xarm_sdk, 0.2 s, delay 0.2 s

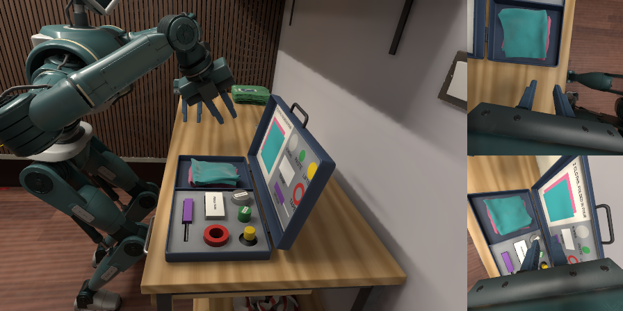R 448 -376 243, 52 21 -83, 86 -7 51, 23. L 368 -130 135, 0 -32 -95, -99 13 -4, 33. Base. Camera 374 -997 474, 14 87 -47, 99 -11 8
right.set_servo_cartesian([448.5, -375.6, 243.1, 148.3, -12.3, 93.1])
right.set_gripper_position(179)
left.set_servo_cartesian([367.5, -130.4, 135.5, -177.4, -18.2, -98.5])
left.set_gripper_position(256)
base.move(0.0, 0.0, 0.0)

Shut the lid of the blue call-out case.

right.set_servo_cartesian([536.9, -390.4, 310.2, 126.6, -0.7, 88.8])
right.set_gripper_position(202)
left.set_servo_cartesian([373.7, -25.1, 146.9, -178.7, -9.6, -103.7])
left.set_gripper_position(310)
